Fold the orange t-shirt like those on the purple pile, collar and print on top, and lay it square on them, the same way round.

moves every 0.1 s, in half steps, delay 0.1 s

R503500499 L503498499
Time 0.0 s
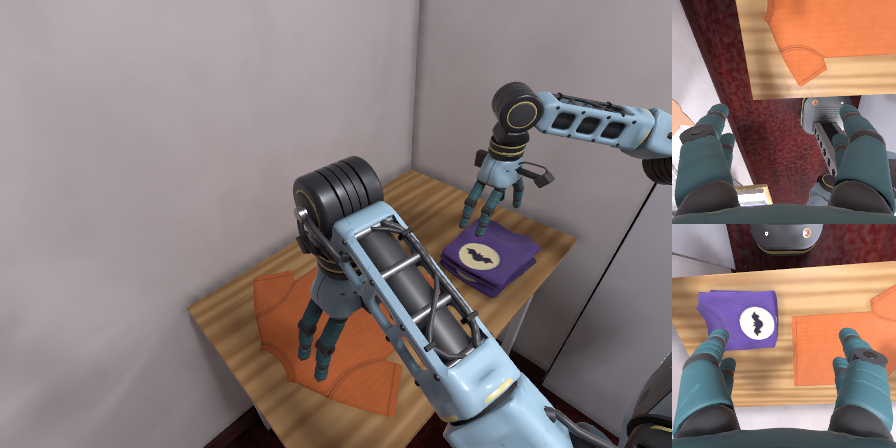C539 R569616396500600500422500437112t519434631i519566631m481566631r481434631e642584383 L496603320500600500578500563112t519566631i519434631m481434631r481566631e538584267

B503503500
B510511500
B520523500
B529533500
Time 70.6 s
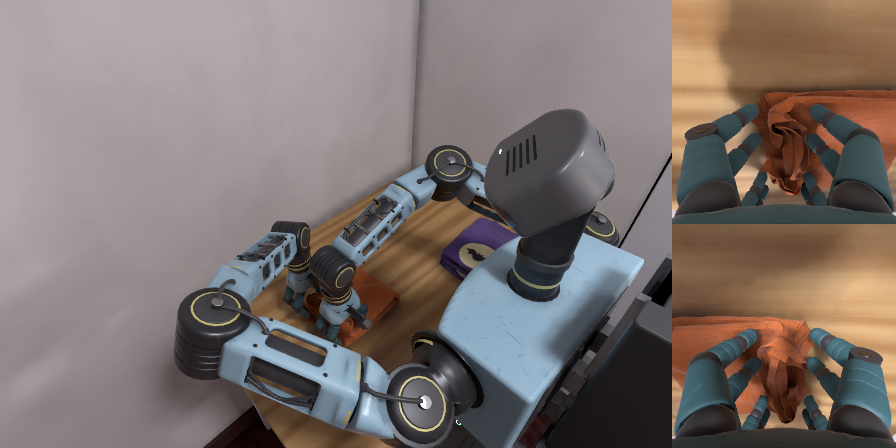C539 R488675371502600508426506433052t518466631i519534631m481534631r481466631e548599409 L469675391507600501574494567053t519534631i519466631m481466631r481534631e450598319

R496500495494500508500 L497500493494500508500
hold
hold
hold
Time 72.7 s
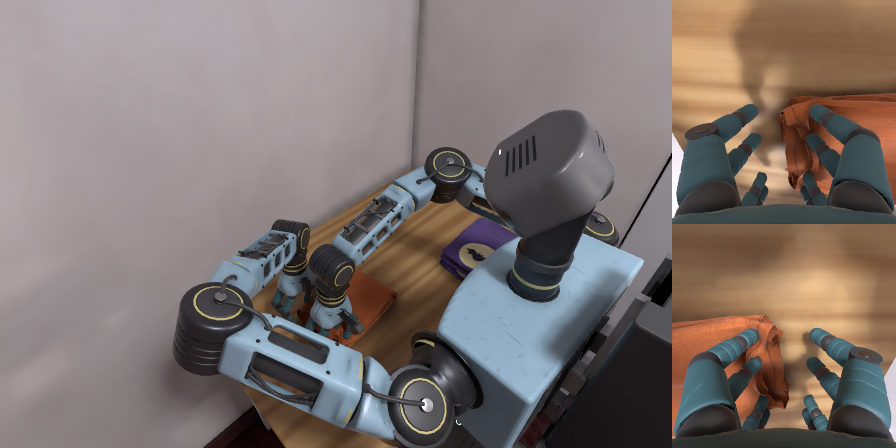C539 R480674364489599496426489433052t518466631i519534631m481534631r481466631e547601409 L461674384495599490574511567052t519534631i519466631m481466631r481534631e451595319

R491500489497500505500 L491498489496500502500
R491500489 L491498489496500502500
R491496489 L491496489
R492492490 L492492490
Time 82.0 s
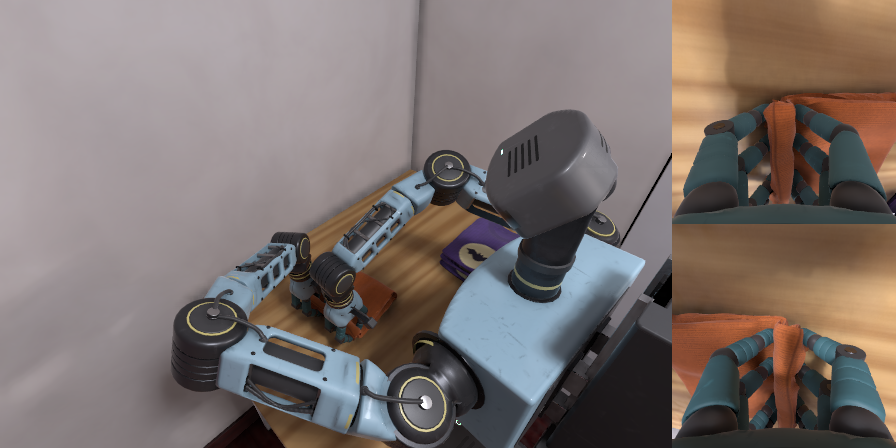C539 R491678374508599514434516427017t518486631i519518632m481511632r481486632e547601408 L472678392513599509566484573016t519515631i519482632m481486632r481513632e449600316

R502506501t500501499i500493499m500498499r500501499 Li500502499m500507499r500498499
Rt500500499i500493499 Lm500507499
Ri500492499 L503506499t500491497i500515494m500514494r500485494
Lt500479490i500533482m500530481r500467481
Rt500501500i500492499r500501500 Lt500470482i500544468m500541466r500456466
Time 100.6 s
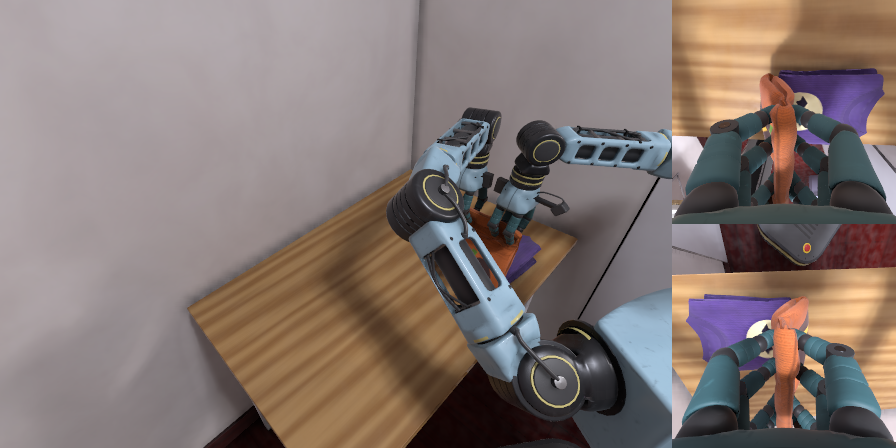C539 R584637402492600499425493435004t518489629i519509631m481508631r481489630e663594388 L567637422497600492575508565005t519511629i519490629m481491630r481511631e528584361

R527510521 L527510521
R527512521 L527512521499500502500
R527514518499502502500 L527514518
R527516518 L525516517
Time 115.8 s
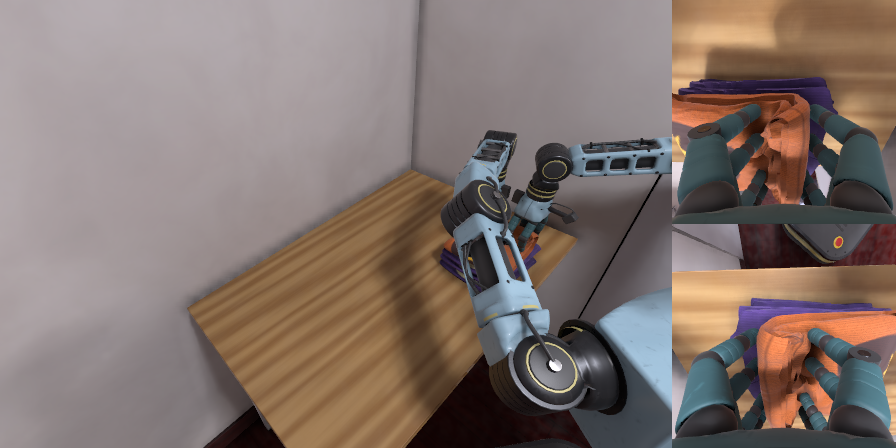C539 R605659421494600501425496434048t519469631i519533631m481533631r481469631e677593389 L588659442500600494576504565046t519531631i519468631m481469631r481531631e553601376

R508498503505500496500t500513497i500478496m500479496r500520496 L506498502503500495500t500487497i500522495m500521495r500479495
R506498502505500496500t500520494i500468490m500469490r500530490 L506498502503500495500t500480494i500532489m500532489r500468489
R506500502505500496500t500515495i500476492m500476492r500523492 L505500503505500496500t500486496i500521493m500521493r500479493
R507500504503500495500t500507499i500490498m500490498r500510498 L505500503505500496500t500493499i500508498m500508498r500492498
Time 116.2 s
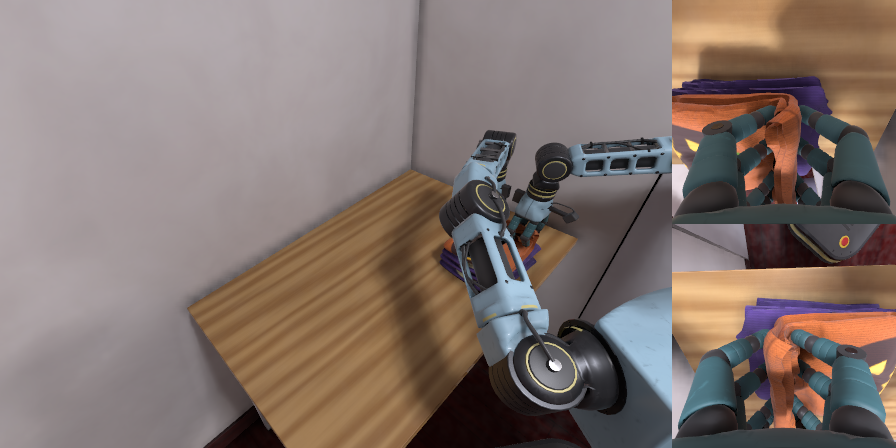C539 R606659422496600503425499434007t519486627i519508626m481511626r481489626e677592388 L589659442503600496576501565005t519514627i519493625m481490626r481510626e552601376

R507500504503500495500t500502502i500500502m500497501r500503501 L505500503505500496500t500499502i500499503m500502501r500498502
R507498504503500495500t500500502i500502502m500499501r500501501 L506498502503500495500t500501502i500497503m500500502r500501502
R506498502503500495500i500502502m500500501r500500501 L506498502503500495500t500501502i500497503m500499502r500501502
Rt500500501i500502502m500500501r500500501 Li500497502r500501501
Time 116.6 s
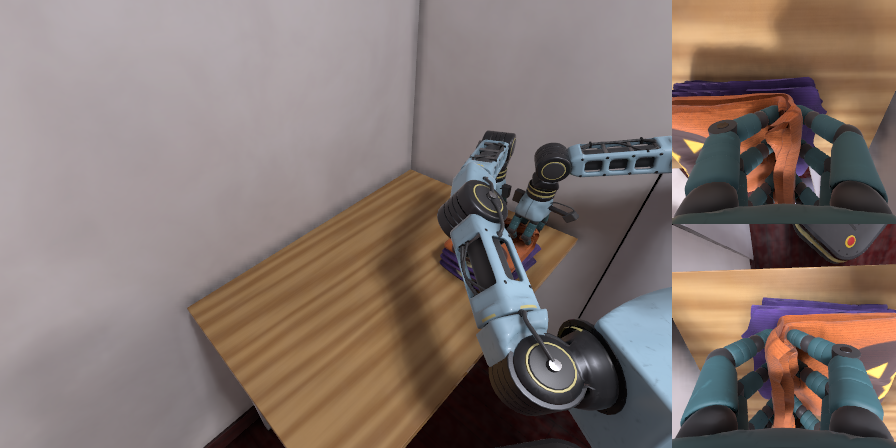C539 R607659423499600505425503434010t519485629i519511628m481513629r481488629e676592388 L590659443505600498576497565010t519515629i519490628m481488629r481512629e552601376

Rt500499501i500502501m500501501r500499501 Lt500500501i500497502m500499501r500501501
Ri500502501m500501501r500499501 Lr500501501
Lm500499501
Lr500501501
Rm500501500r500499500
Rt500498501i500503501m500502501r500497501 Lt500502501i500497501m500498501r500502501
R501496498t500490501i500511501m500511501r500489501 L501496496502498501500t500510501i500488501m500489501r500511501
R503496499503502499500t500482501i500520501m500519501r500480501 L502494497t500519501i500479501m500480501r500520501
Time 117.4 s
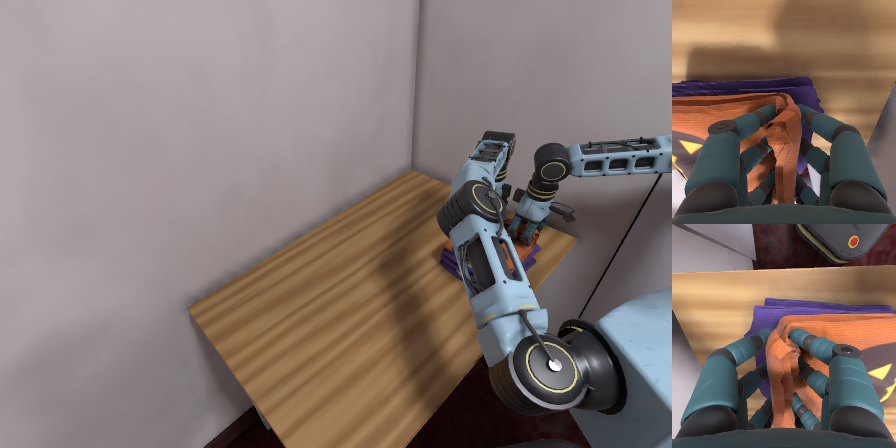C539 R607659423500600506425503434017t519483631i519515630m481516631r481484631e676592388 L590659444506600499576496565015t519517631i519486630m481485631r481515631e551600376

R504496501t500481500i500521500m500520500r500479500 L503494499503498499500t500519500i500478500m500479500r500521500
R506496502504500498500i500515500 L504496501
L504498501502500497500
R503498502502500497500r500497500 L504498501502500497500
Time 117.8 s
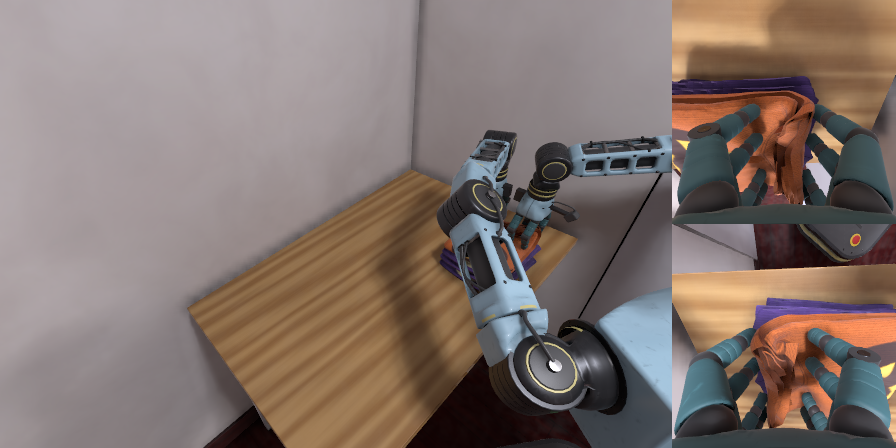C539 R608659424500600507424505435057t519463631i519536631m481536631r481464631e676591388 L591659444506600500575496566056t519537631i519464631m481464631r481536631e551600376

R503498502 L504498501502500497500
R505498503502500497500 L504498501502500497500m500499500
R506498502502500497500 L504498501
R506498502 L504498501502500497500
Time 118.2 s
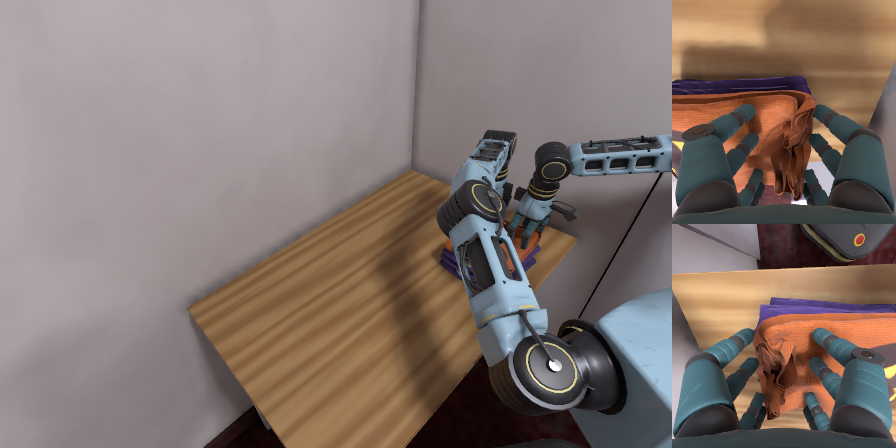C539 R609659425502600508425507435059t519462631i519538631m481537631r481462631e676591388 L591659445508600501575493566059t519538631i519462631m481463631r481538631e551600376

R504498501502500497500 L503498502504500498500
R503498502 L503498502504500498500
R503498502504500498500 L503498502504500498500
R506498502504500498500 L506498502502500497500
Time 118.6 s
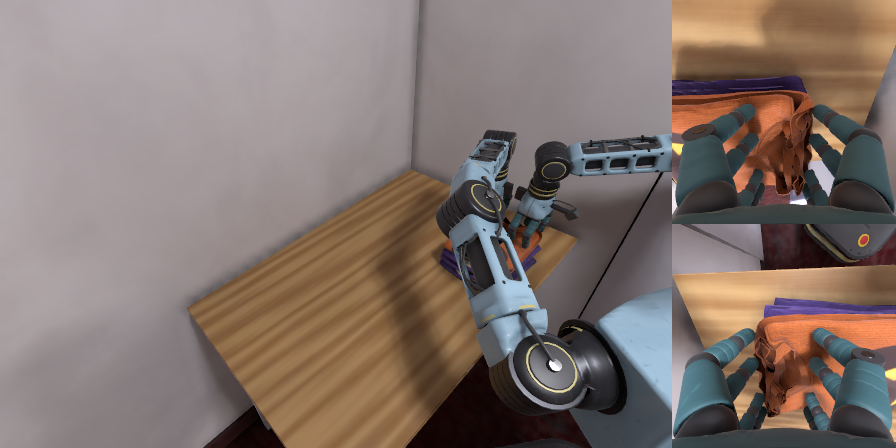C539 R609658425504600509425509435060t519462631i519538631m481537631r481462631e676591388 L592658445509600503575491565059t519538631i519462631m481462631r481538631e551600376

R506498502 L506498502502500497500
R506498502502500497500 L504496501502500497500
R505498503502500497500 L504496501
R503498502502500497500e492494497 L504498501502500497500
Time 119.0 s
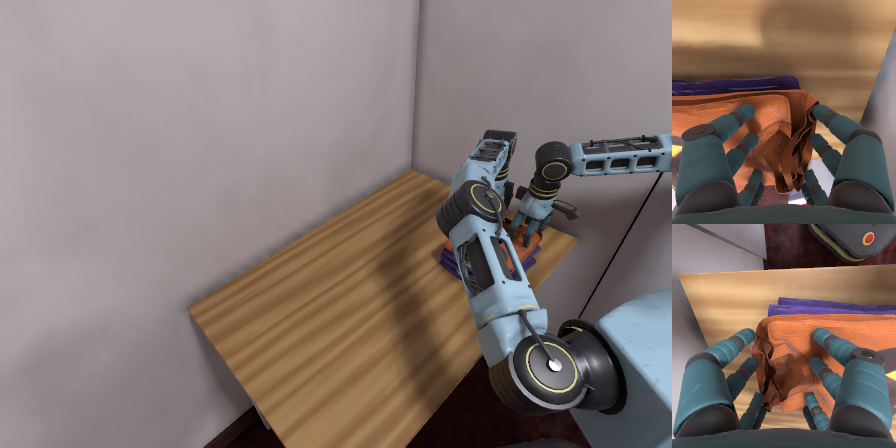C539 R610658426505599511425511435060t519462631i519538631m481537631r481462631e676590388 L593658446511599504575489565059t519538631i519462631m481462631r481538631e551600376

R504498501502500497500 L504498501
R504498501 L504498501502500497500
hold
hold
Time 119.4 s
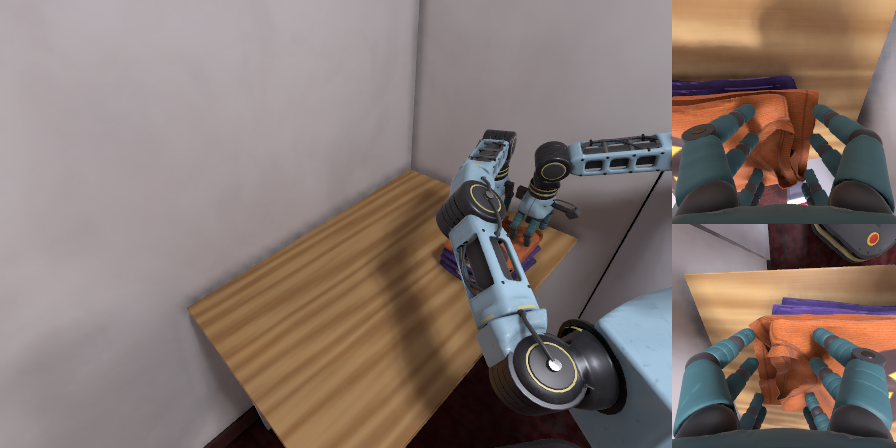C539 R611658427507599512425513435060t519462631i519538631m481537631r481462631e675589387 L594658447513599505575487565059t519538631i519462631m481462631r481538631e551601376

R501498498
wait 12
R501502498501500498500 L499502497
R501504498 L499504497503500499500
R501506498502500497500 L499506497
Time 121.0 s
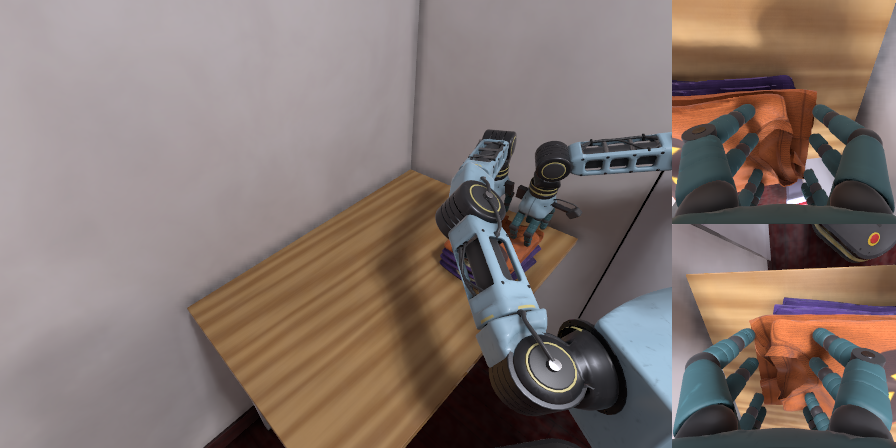C539 R611658427507599512425513435060t519462631i519538631m481537631r481462631e675589387 L594658447513599505575487565059t519538631i519462631m481462631r481538631e550601376

R503506499 L501506498504502498500
R503504499504500498500 L503504499
R504502501504500498500 L504504501502500497500
R503500502 L504502501502500497500
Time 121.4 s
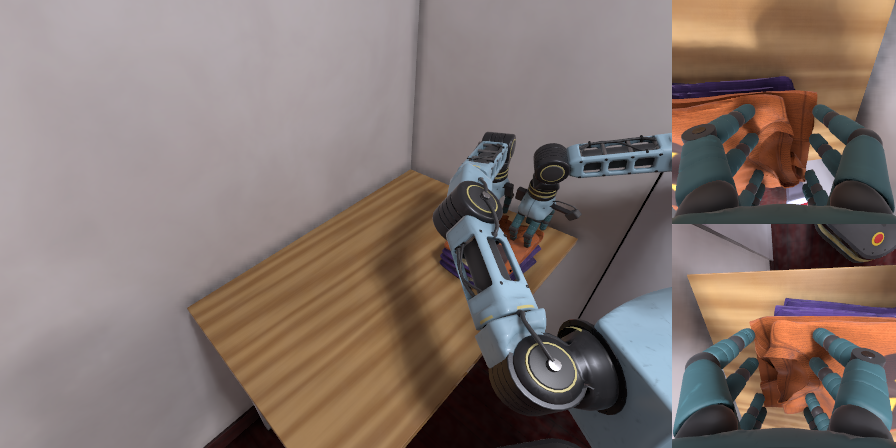C539 R612659427508599513425515435060t519462631i519538631m481537631r481462631e675589387 L594659447514599507575485564059t519538631i519462631m481462631r481538631e549601376

R505500503502500497500 L504500501
R505500503502500497500 L504498501
R507500504502500497500 L505498503503500499500
R508498503 L507500504504500498500
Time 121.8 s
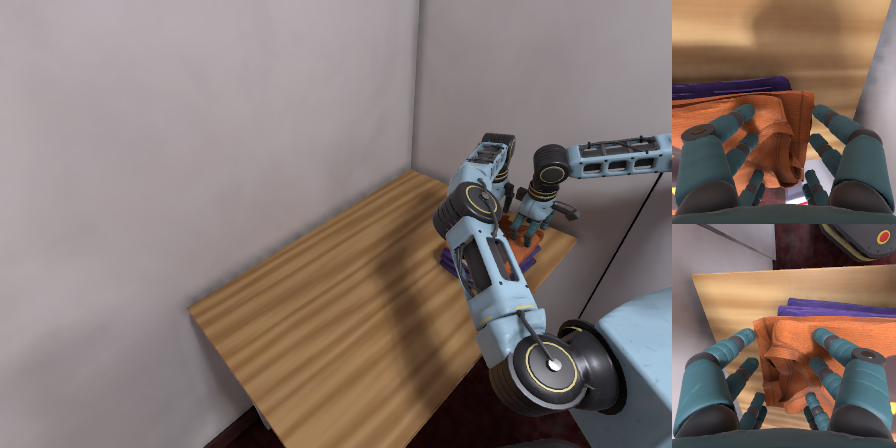C539 R612659428510598515425517436060t519462631i519538631m481538631r481462631e674589387 L595659448515599508575484564060t519538631i519462631m481462631r481538631e550601376

R509498504501500498500 L508500506i500500501
R509498504501500498500 L509498504502500497500
R507498504502500497500 L508498503
Li500501500
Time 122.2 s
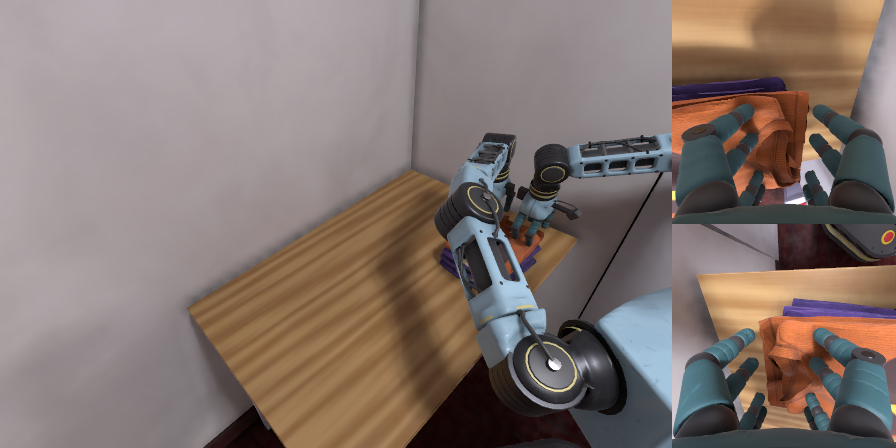C539 R614659429511598515426518436060t519462631i519538631m481538631r481462631e675589387 L596659449516598509575482564060t519538631i519461631m481462631r481538631e551602376

L503500499
R501500498 Li500502500
hold
hold
hold
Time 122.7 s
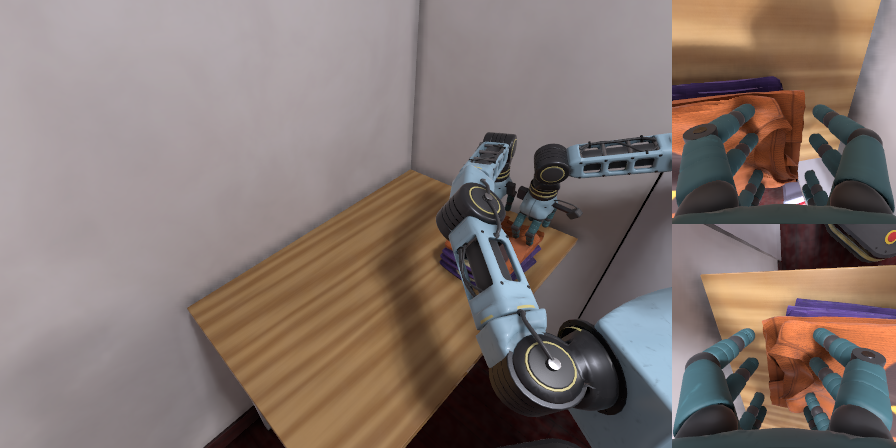C539 R614659429512598516426520436060t519462631i519538631m481539632r481462631e675589387 L597659449517598509575481564059t519538631i519462631m481462631r481538631e551602377

hold
hold
Li500501499
hold
hold
hold
hold
Ri500499500
Rm500501501
hold
Li500500501
Rm500499500
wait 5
Rm500500499
hold
hold
hold
Li500501499
hold
hold
hold
hold
R503500499 L501500498501500498500
R503502502 L502500501
R505502503503500499500 L503500502502500497500i500500501
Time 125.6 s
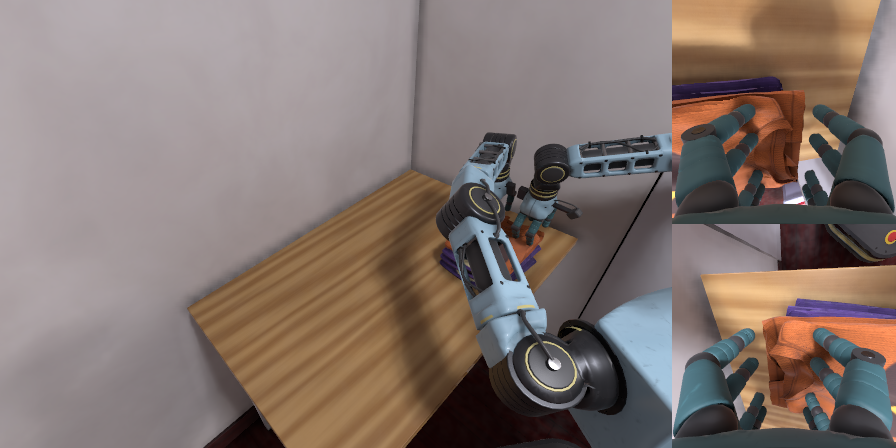C539 R614659429512598516426520436060t519462631i519538631m481539631r481462631e675589387 L597659449517598510574481564059t519538631i519462631m481462631r481538631e551602377

R505502503 L506502502502500497500
R508502503504500498500m500499501 L506502502502500497500
R508500503502500497500 L506500502502500497500
R508500506502500497500 L507500504502500497500
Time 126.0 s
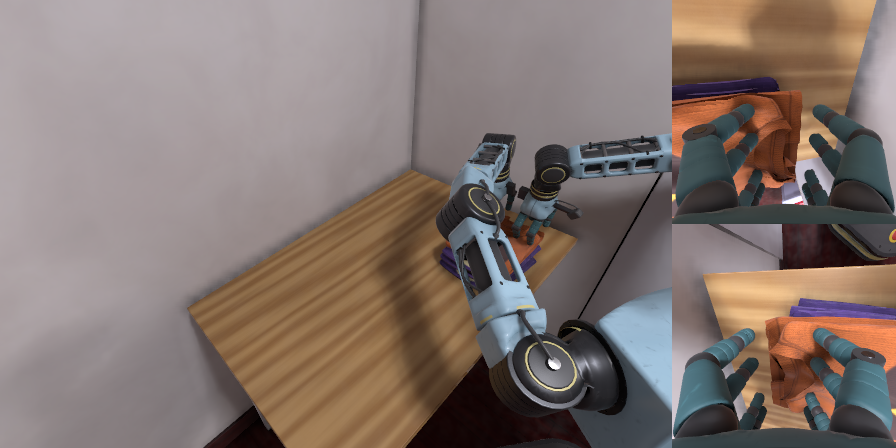C539 R615660430513598518426521436060t519462631i519538631m481539631r481462631e675589387 L598660450519598511574479564060t519538631i519461631m481462631r481538631e551603377

R508500506502500497500 L508500506503500495500
R508502506502500497500 L508500506
R507500504502500497500 L508500503505500496500
R507500504502500497500 L508500503
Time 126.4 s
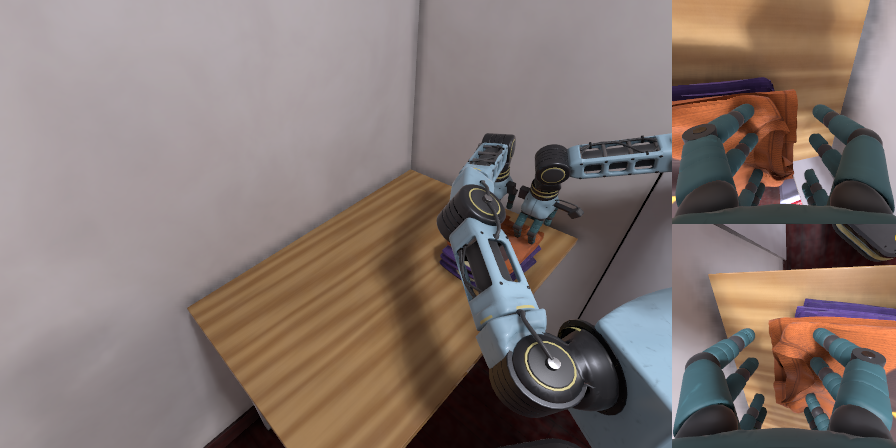C539 R616660431514597518426523436060t519462631i519538631m481539631r481462631e675589387 L599660451521597512574476564060t519538631i519461631m481462631r481538631e552603377

R507500504504500498500 L508500503i500502500
R507500504504500498500m500498500 L507500504502500497500
R508500503i500498500 L508500503
R506500502 Li500503500
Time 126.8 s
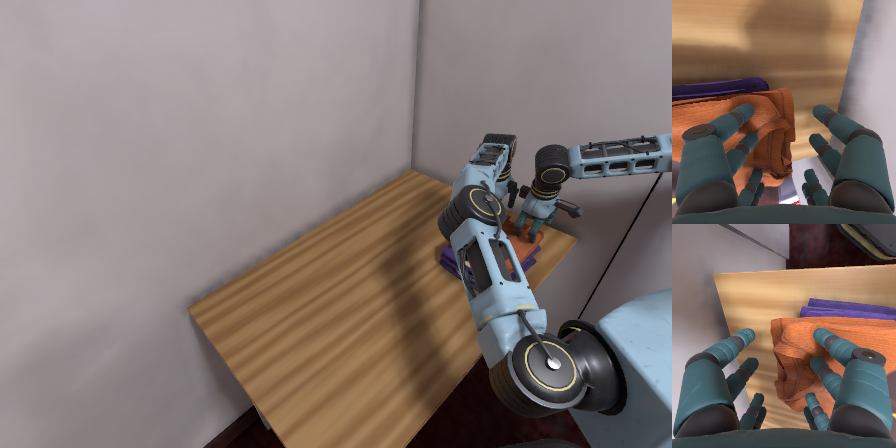C539 R617660432515597520427525437060t519462631i519538631m481538631r481462631e675589387 L600659452522597513573475563060t519538631i519461631m481462631r481538631e552604377

R504500501501500498500
hold
Rm500498499
hold
Li500502499
Lm500500499
hold
Rm500500501 Li500502500
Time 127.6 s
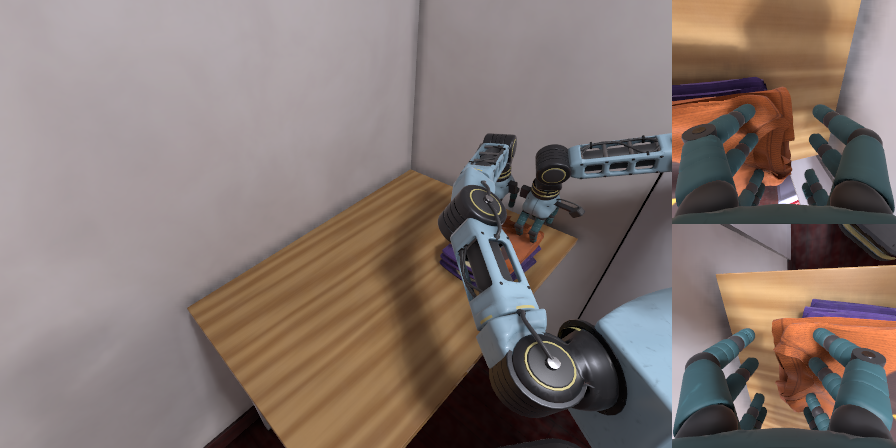C539 R618659432516597520427525437060t519462631i519538631m481537631r481462631e675589387 L600659452522597513573474563059t519538631i519463630m481462630r481538631e552604377

hold
Rm500501501
Li500501501m500500501
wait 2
Li500501500
Lm500501500
hold
Rm500501499
hold
R499500497i500497499 L499502497i500500501
R498502496 L498502496
R496502495i500498500 L496502495
R496502495 L496502495
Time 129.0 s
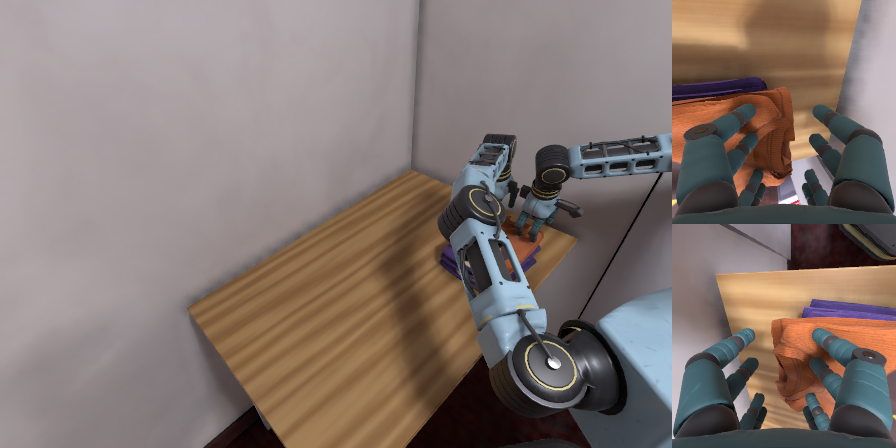C539 R617660432516597520427525437058t519462631i519537630m481538630r481462631e675589387 L600660452522597514573474563058t519538631i519463632m481462631r481538631e552603377

R494500494 L494502494i500499500
R494500494m500501501 L493502493500500500500
R493500493i500501501 L493502493i500497499
R493502493500500500500 L491502492
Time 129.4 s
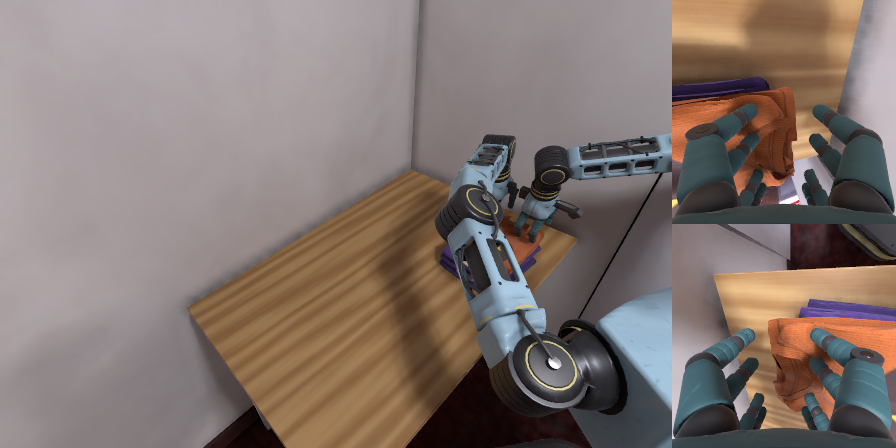C539 R617660431516597520427525437057t519462631i519535631m481537631r481462631e675589387 L599660451522597514573474563056t519538631i519465631m481463631r481538631e550603377

R493502493i500503500 L491502492i500495500
R493502493i500504500m500502500 L491502492i500495500m500498500
R493502493i500505500m500503500 L491502492i500495500e497494501
R491502492i500505500e489498498 L491502492499500502500i500494500m500497500
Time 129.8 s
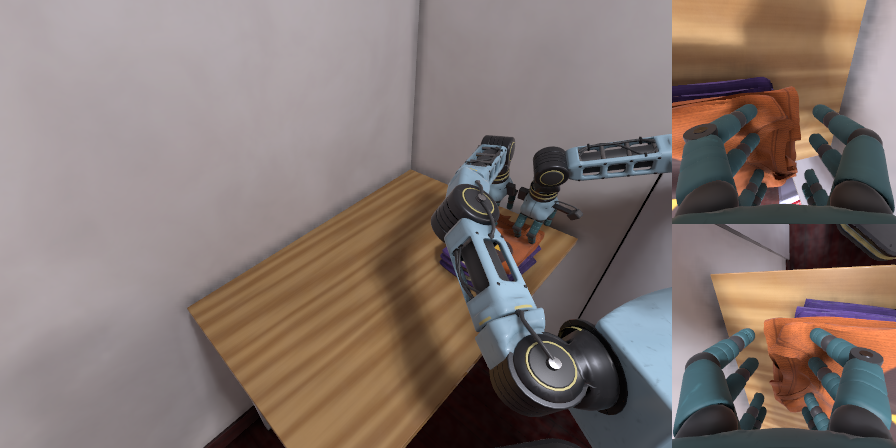C539 R616660431516597520427525437057t519462631i519535631m481536631r481462631e674589387 L598660450522597514573474563057t519538631i519464631m481464631r481538631e548602376

R493502493i500505500m500504500 L493502493
R493500493500500500500i500506500 L493502493
R494500494 L493502493i500494501m500497501
R494502494i500506500m500505500
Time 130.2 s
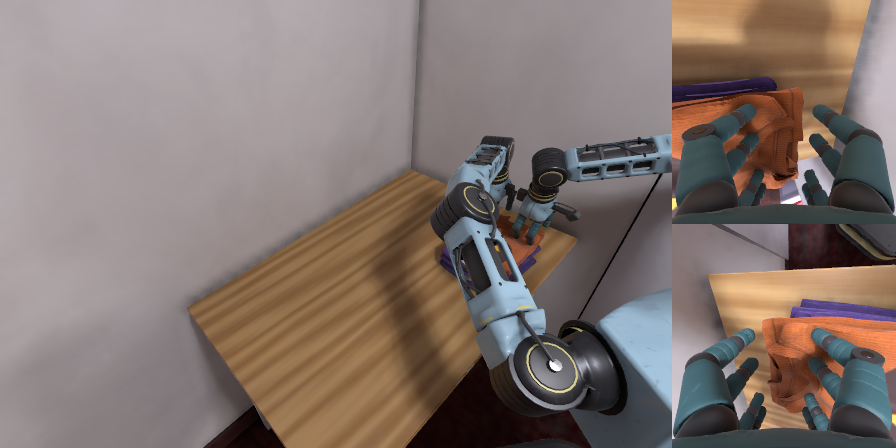C539 R615660430516597520427525437058t519462631i519537631m481537631r481462631e673588386 L597660450521597513574475563058t519538631i519463631m481463631r481538631e548601376

Li500494501
Ri500506501 Lm500497500
Li500493500
Rm500505500 Lm500496500
hold
Ri500506500
R497502498500500500500i500507500 Lm500497499
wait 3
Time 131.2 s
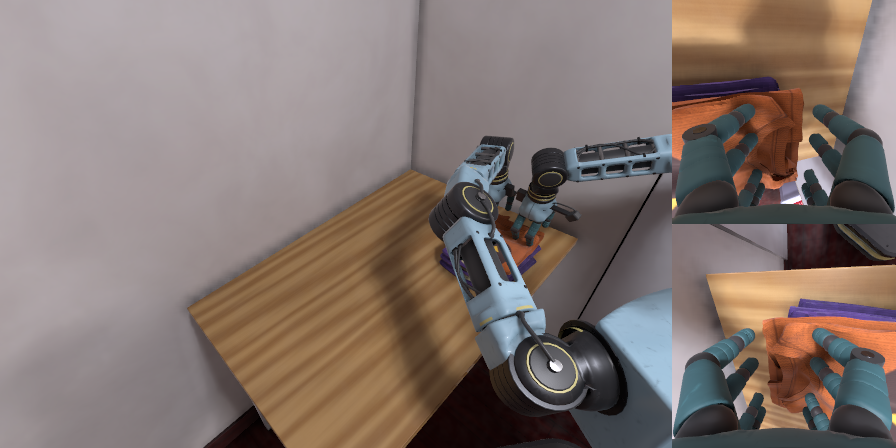C539 R614660429515597519427524436060t519462631i519538631m481539631r481462631e673588387 L597660449521597513574475563059t519538631i519462631m481461631r481538631e547601376

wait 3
Lm500499501
Ri500507500
Rm500503501
hold
L497502498m500499500
R499496497 L495496497
R498488496500500500500m500503500 L495488497498498499500
R498478496 L496480495m500499500
R496470495499502502500i500504500 L494472494
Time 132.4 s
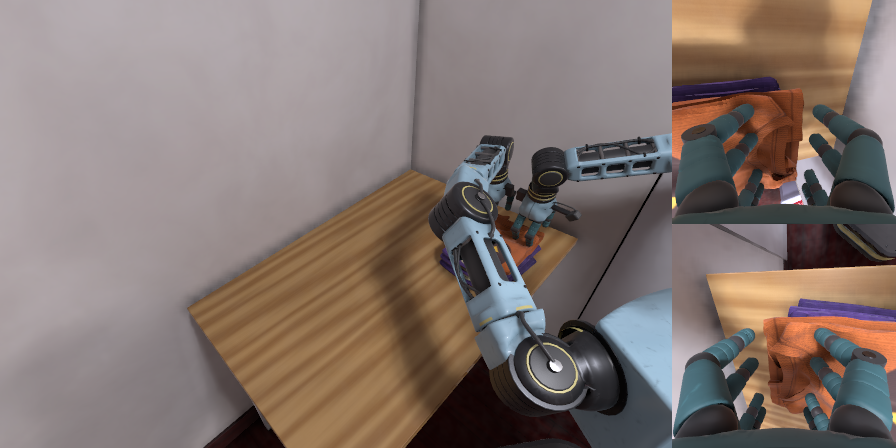C539 R614659429515597519427524436063t519462631i519541631m481539632r481462631e673588386 L597659449521597513573476564062t519538631i519459631m481461631r481538631e547600375

R494466494i500501500m500501500 L492468490499500502500i500499500m500501500
R491466492496500502500i500496500m500498500 L489466491i500503500m500501500
R486470488i500495500 L486470486498500503500i500505500
R481476482i500495500 L481476482
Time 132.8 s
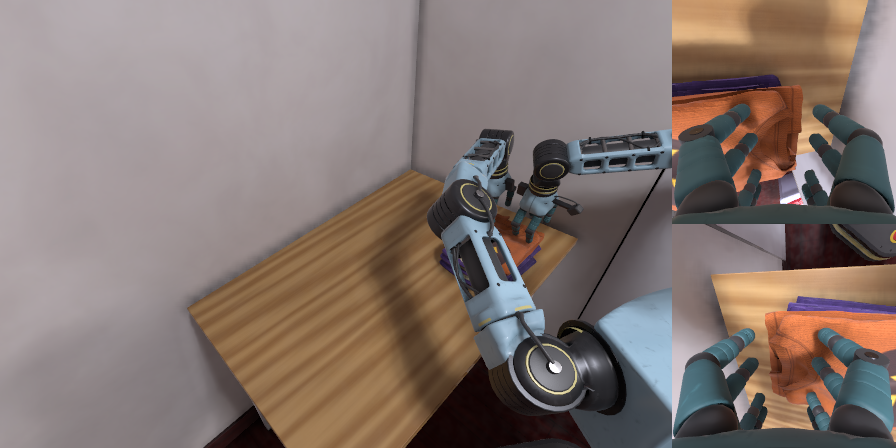C539 R613654428514597518426523436064t519462631i519542631m481540632r481462631e673587386 L595654448521597512573477564063t519538631i519458631m481462631r481538631e546598375

R471480475499500502500 L472480474
R462482467e473488494 L461482464497500501500
R453484459e467488492 L454484457
R451488455499500502500e464490493 L451488455
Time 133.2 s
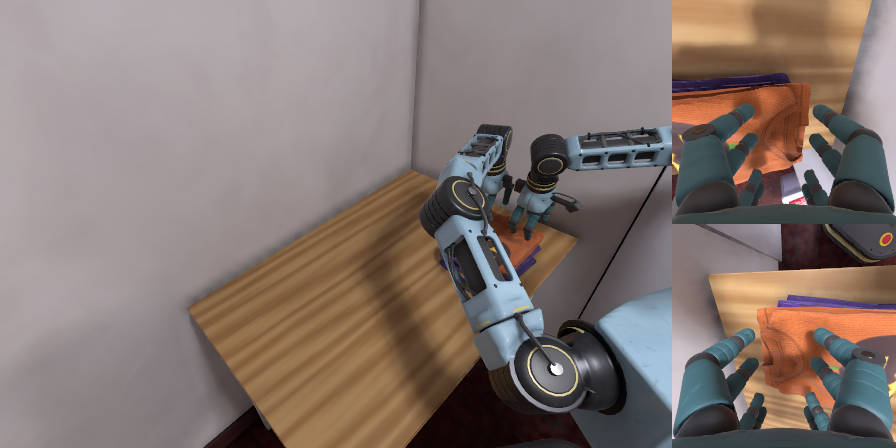C539 R608650424514598517426522436060t519462631i519539631m481539632r481462631e669585384 L590651444520597511573478564060t519538631i519461631m481462631r481538631e538594372

R451494455 L452494456499500502500
R456498458498500503500 L455498460498500503500
R460502463 L460502463
R465504467 L463504465
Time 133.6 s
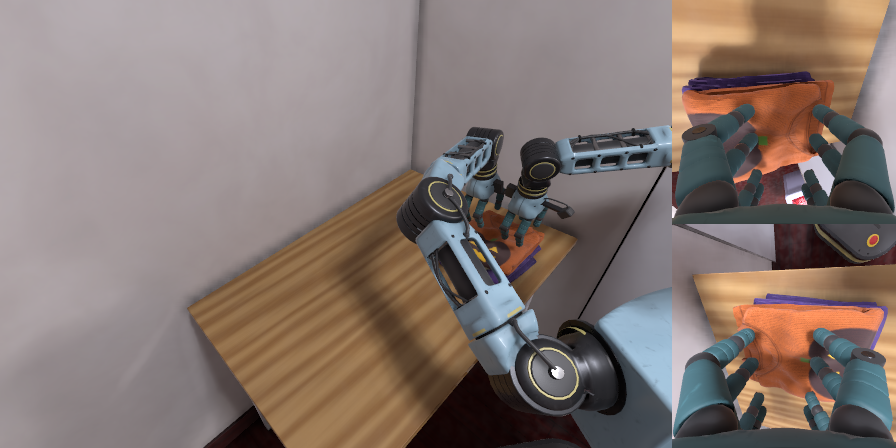C539 R600649417513598516426521436060t519462631i519538631m481539632r481462631e664584383 L582650437519598511574479564060t519538631i519461631m481462631r481538631e529592367

R467506470499500502500 L468506469e468492479
R470508473 L471506471499500502500
R475508476499500502500 L475506476
R480508479 L480506479
